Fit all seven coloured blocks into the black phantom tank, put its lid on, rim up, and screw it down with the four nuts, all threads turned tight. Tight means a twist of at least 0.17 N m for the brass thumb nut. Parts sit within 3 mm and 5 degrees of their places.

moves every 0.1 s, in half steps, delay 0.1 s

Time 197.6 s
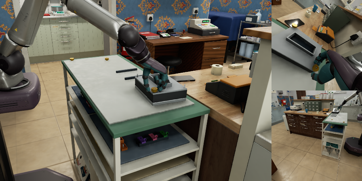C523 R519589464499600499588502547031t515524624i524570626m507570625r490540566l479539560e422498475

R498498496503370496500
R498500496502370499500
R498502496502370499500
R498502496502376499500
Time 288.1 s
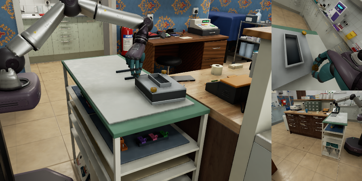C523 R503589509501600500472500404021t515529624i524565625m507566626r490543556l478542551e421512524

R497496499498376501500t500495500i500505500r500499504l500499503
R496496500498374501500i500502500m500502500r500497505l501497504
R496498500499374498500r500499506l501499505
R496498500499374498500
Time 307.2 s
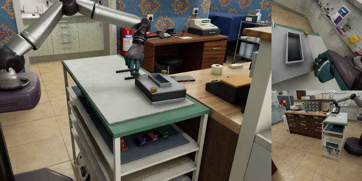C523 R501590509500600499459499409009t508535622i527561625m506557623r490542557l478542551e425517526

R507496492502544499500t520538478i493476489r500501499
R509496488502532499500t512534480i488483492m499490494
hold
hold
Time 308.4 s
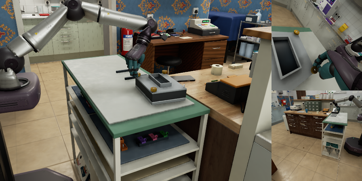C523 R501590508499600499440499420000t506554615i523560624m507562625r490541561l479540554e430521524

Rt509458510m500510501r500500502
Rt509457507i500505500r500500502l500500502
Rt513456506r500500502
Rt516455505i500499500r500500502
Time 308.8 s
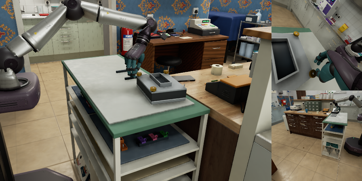C523 R501589507499600499441499420021t505537619i524573625m507572625r490540564l479540558e430521523

Rt519456503r500500502l500500501
Rt524457502
Rt525460500l500499501
hold
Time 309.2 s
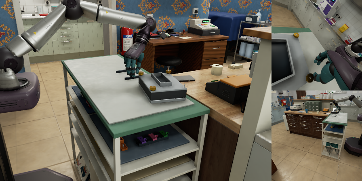C523 R500588507499600500441499419032t508526623i524572626m507572625r490540566l478539559e430520524

Rt523465499
Rt522466499
Rt521467499
R515508503t518468499
R507504501501502497500t516469499
R496494497
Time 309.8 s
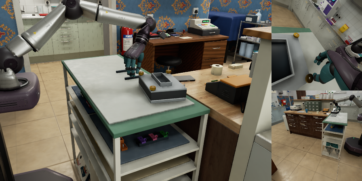C523 R500588507499600500442500419033t508525624i524572626m507572625r490540566l478539560e429519524

R494472497t515471500
R494448494499498498500t514477499
R493432474499484498500t514490499
R487434452500466500500t502509500
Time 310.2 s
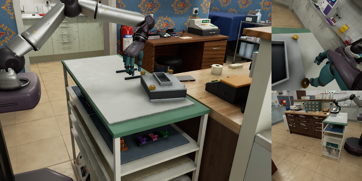C523 R500583507500600500443500418058t521499624i524572626m507572625r490540566l478539560e426515523

R480450426500444500500t494520501
R478466405500426500500t492520501
R476478394500412500500t495513500
R476482390499408498500
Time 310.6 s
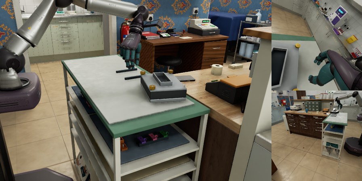C523 R496575492500600501481501402038t516519625i524572626m507572625r490540566l478539560e413501517

R476484390497406499500
R478484389497406499500
R478484389497406499500
R477484392499408498500
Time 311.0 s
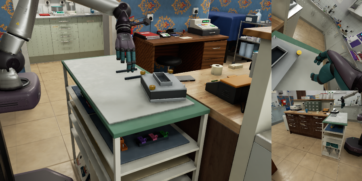C523 R493572475500600500531500405036t516521624i524572626m507572625r490540566l478539560e397488502

R477486396499412498500
R478486402499418498500
R481486412499426498500
R483486420499434498500
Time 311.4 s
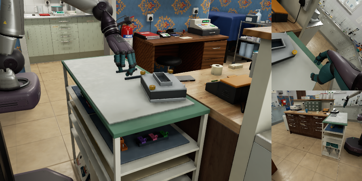C523 R489570457499600500574501433036t516521624i524572626m507572625r490540566l478539560e386483487

R485486426499440498500
R486486428499442498500
R487488430499442498500
R485488431499442498500
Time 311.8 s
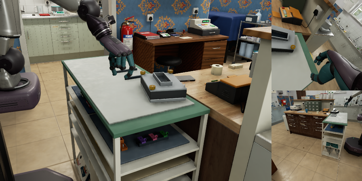C523 R486568445499600500593501465036t516521624i524572626m507572625r490540566l478539560e384482481

R486488428499440498500
R483486420499430498500
R484486413499424498500
R485486419501428497500
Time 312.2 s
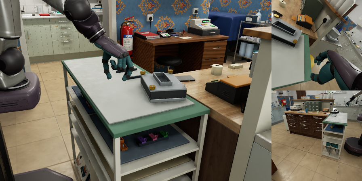C523 R484566432499600500600501502036t516521624i524572626m507572625r490540566l478539560e391483474

R487488434501442497500
R490492460502464499500
hold
hold
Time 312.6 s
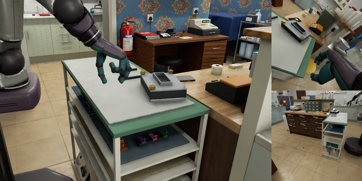C523 R482564421500600500594500533036t516521624i524572626m507572625r490540566l478539560e397486467

hold
R498500501
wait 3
R499500503
hold
hold
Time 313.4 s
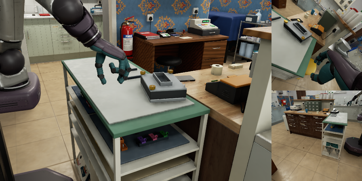C523 R482564421500600500594500534036t516521624i524572626m507572625r490540566l478539560e397486467

hold
hold
B499504500
B499510500
B498517500
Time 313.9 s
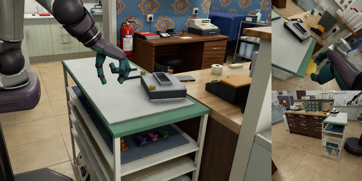C523 R482565422500600500594500534036t516521624i524572626m507572625r490540566l478539560e397486469

B496525501
B495532501
B494538500
B494543500
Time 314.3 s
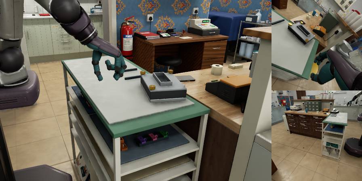C523 R476564433500600500594500534036t516521624i524572626m507572625r490540566l478539560e390486481

B493548501
B492553501
R496498502 B491558501
B491562501
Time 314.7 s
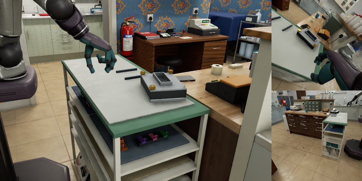C523 R464564456500600500594500534036t516521624i524572626m507572625r490540566l478539560e379486501

B490565501
B490567501
B490569501
B489570501
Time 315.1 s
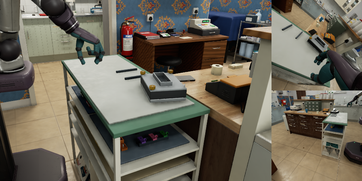C523 R452564479500600500594500535036t516521624i524572626m507572625r490540566l478539560e365486528

B489570501
B490570502
B490569502
B490567501
